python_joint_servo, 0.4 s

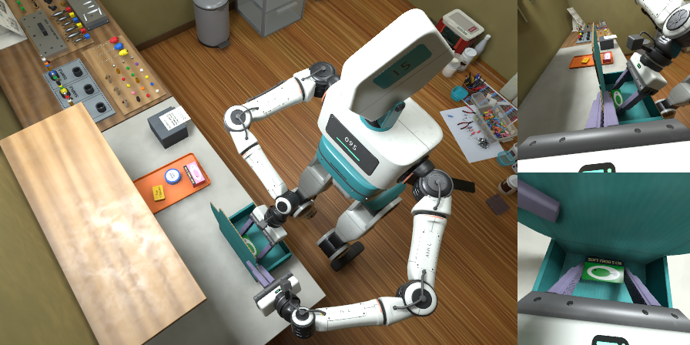R joints 85 12 -107 100 -134 77 -79, 516 -1 824, 56 -1 -83, -2 -100 0, 89. L joints 78 41 -86 70 -38 62 -81, 557 73 944, -2 -86 -50, -100 2 0, 2. Torso joints 337. Base. Camera 752 281 2120, -31 -34 -89, -80 60 4
right.servo_j([1.479, 0.204, -1.867, 1.754, -2.333, 1.348, -1.380])
right.gripper.move(0.089)
left.servo_j([1.363, 0.708, -1.500, 1.228, -0.665, 1.082, -1.412])
left.gripper.move(0.002)
torso.move(0.337)
base.move(0.000, 0.000, 0.000)

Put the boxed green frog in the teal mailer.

right.servo_j([1.478, 0.205, -1.867, 1.753, -2.334, 1.347, -1.380])
right.gripper.move(0.101)
left.gripper.move(0.000)
